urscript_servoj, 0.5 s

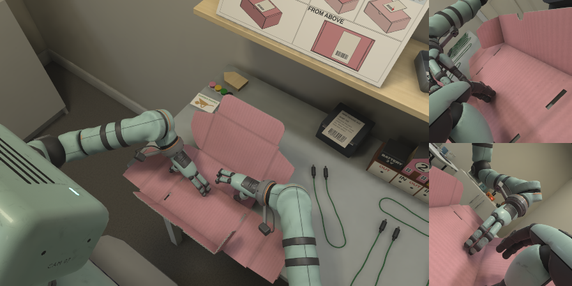R joints 37 30 -31 91 115 -73 -42, 456 -27 842, 0 47 -89, 0 89 47, 53, tips 14 7 105, 18 73 105, 3 73 105. L joints 36 35 -34 103 99 -91 -16, 419 85 807, -2 -2 -100, 0 100 -2, 81, tips 13 22 97, 18 -100 97, 3 -101 99. Torso joints 233. Base. Camera 118 -226 1653, 45 32 -83, 59 -81 0
servoj([0.6422, 0.5280, -0.5340, 1.5960, 2.0056, -1.2660, -0.7300]) # right
rq_move(88) # right
set_thumb([0.014, 0.007, 0.105]) # right
set_index([0.018, 0.073, 0.105]) # right
set_middle([0.003, 0.073, 0.105]) # right
servoj([0.6252, 0.6075, -0.5854, 1.7983, 1.7254, -1.5809, -0.2807]) # left
rq_move(0) # left
set_thumb([0.013, 0.022, 0.097]) # left
set_index([0.018, -0.100, 0.097]) # left
set_middle([0.003, -0.101, 0.099]) # left
set_torso([0.233])
set_base([0.000, 0.000, 0.0000])

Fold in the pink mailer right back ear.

servoj([0.5863, 0.6080, -0.4652, 1.7209, 2.1096, -1.2737, -0.7113]) # right
rq_move(84) # right
set_thumb([0.012, 0.007, 0.105]) # right
set_index([0.018, 0.072, 0.105]) # right
servoj([0.6328, 0.6026, -0.6037, 1.7891, 1.7135, -1.5926, -0.2692]) # left
set_thumb([0.012, 0.022, 0.097]) # left
set_index([0.018, -0.101, 0.098]) # left
set_middle([0.005, -0.098, 0.101]) # left
set_base([0.000, 0.000, -0.0001])
